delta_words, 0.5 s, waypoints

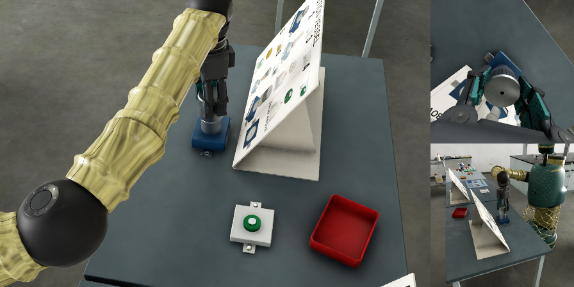R -12 680 790, 0 100 0, -29 0 96, 55. Base. Camera 794, 0 72 70, 100 0 0

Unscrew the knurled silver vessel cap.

R left 1 up 1 tipaway 0 open 12 B500500500
